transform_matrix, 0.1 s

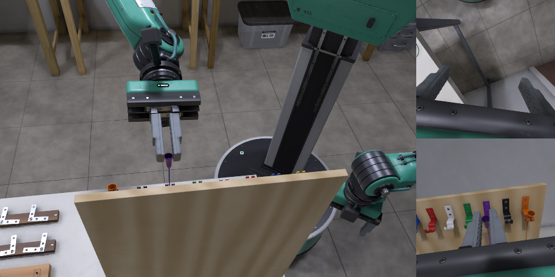R 727 -135 503, 82 57 -7, 57 -82 5, 13. L 464 187 126, 0 0 -100, 0 100 0, 110. Base. Camera 1002 31 923, -59 -23 -77, -44 90 7
right matrix: 0.031 0.571 0.821 0.727 0.082 -0.820 0.567 -0.135 0.996 0.049 -0.072 0.503; gripper: 0.013
left matrix: -1.000 -0.001 -0.002 0.464 -0.001 1.000 0.001 0.187 0.002 0.001 -1.000 0.126; gripper: 0.110
base: 0.000 0.000 0.000

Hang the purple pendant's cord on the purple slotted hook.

right matrix: 0.032 0.570 0.821 0.738 0.082 -0.821 0.566 -0.128 0.996 0.049 -0.073 0.504; gripper: 0.009
left matrix: -1.000 -0.001 -0.001 0.464 -0.001 1.000 0.000 0.187 0.001 0.000 -1.000 0.126
